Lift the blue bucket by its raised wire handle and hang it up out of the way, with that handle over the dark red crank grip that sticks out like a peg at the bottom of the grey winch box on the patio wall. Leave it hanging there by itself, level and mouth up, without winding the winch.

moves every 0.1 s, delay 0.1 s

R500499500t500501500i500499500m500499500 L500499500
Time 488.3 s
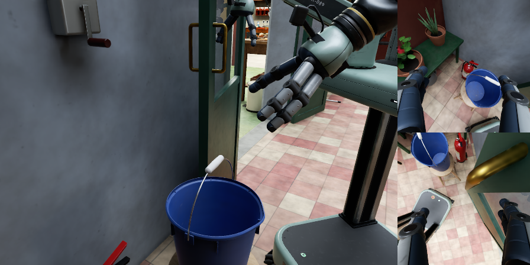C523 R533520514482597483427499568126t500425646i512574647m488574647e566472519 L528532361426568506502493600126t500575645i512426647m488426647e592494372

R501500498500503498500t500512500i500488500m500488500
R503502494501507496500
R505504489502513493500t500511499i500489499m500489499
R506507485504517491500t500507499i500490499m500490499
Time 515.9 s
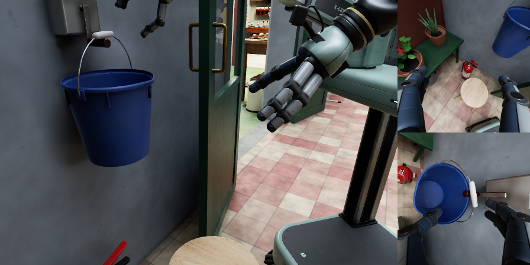C523 R457500449427567512438427530080t500451645i512548647m488547647e523467451 L528532361427568506502493600126t500575645i512426647m488426647e592494372

hold
hold
hold
hold
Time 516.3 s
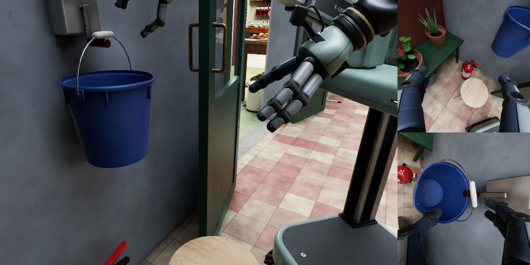C523 R457500449427567512438427530080t500451645i512548647m488547647e523467451 L528532361427568506502493600126t500575645i512426647m488426647e592494372

hold
hold
hold
hold
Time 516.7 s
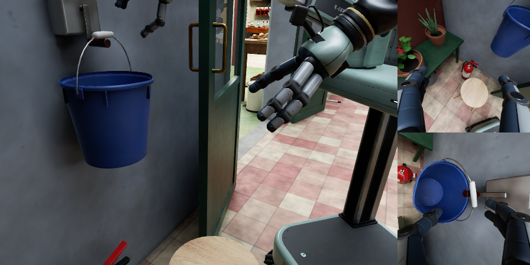C523 R457500449427567512438427530080t500451645i512548647m488547647e523467451 L528532361427568506502493600126t500575645i512426647m488426647e592494372

hold
hold
hold
hold
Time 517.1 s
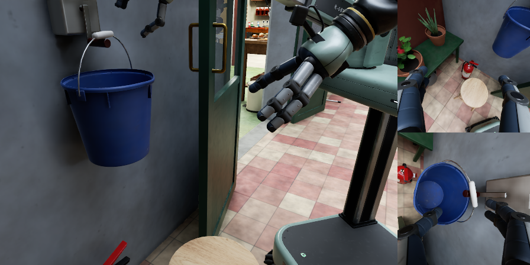C523 R457500449427567512438427530080t500451645i512548647m488547647e523467451 L528532361427568506502493600126t500575645i512426647m488426647e592494372

hold
hold
hold
hold
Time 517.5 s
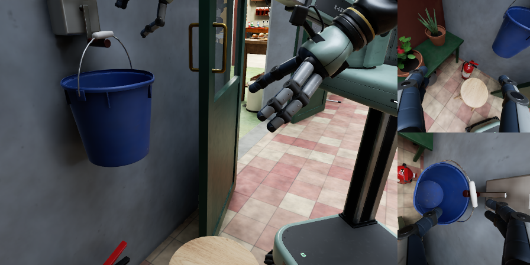C523 R457500449427567512438427530080t500451645i512548647m488547647e523467451 L528532361427568506502493600126t500575645i512426647m488426647e592494372

done
